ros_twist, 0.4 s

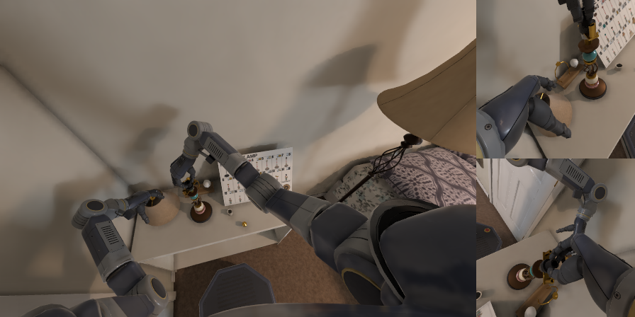R 491 109 330, 0 0 -100, -44 90 0, 15, tips 15 30 124, 24 60 125, 6 60 125, -10 40 59, -21 40 54. L 462 280 223, -9 -19 -98, -90 43 0, 96, tips 14 10 124, 24 -103 125, 6 -104 125, -10 -40 66, -22 -39 60. Base. Camera 109 -16 902, 62 -15 -77, -23 -97 0

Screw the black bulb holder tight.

right_twist: {linear: {x: 0.001, y: 0.000, z: -0.002}, angular: {x: 0.00, y: 0.00, z: -0.52}}
right_gripper: {position: 0.000}
right_thumb: {thumb_x: 0.000, thumb_y: 0.000, thumb_z: 0.000}
right_index: {index_x: 0.000, index_y: 0.000, index_z: 0.000}
right_middle: {middle_x: 0.000, middle_y: 0.000, middle_z: 0.000}
right_ring: {ring_x: 0.000, ring_y: 0.003, ring_z: -0.005}
right_little: {little_x: -0.001, little_y: 0.003, little_z: -0.002}
left_twist: {linear: {x: 0.000, y: 0.000, z: 0.000}, angular: {x: 0.00, y: 0.00, z: 0.00}}
left_gripper: {position: 0.096}
left_thumb: {thumb_x: 0.000, thumb_y: 0.000, thumb_z: 0.000}
left_index: {index_x: 0.000, index_y: 0.000, index_z: 0.000}
left_middle: {middle_x: 0.000, middle_y: 0.000, middle_z: 0.000}
left_ring: {ring_x: 0.000, ring_y: 0.000, ring_z: 0.000}
left_little: {little_x: 0.000, little_y: 0.000, little_z: 0.000}
cmd_vel: {linear: {x: 0.000, y: 0.000}, angular: {z: 0.000}}
